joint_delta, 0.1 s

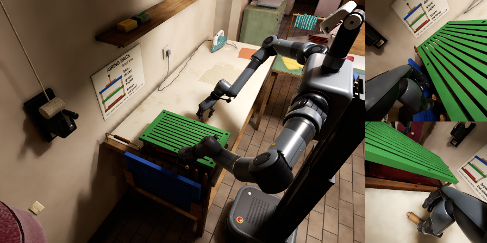R joints 66 53 -104 99 37 -18 47, 550 -70 913, 0 0 -100, 64 77 0, 34, tips 17 21 123, 26 72 125, 6 72 124, -13 40 67. L joints 27 94 -73 124 12 -36 91, 470 329 969, -1 0 -100, -100 -5 1, 27, tips 17 -25 124, 25 -68 125, 6 -68 125, -13 -40 67. Torso joints 811. Base. Camera 169 935 1885, 35 -64 -69, -88 -48 0

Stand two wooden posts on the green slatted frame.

R493496503493495502500501t500500500i500499500m500500500r500500500 L494490500490491502503500t500500500i500500500m500499500r500500500 B500500500
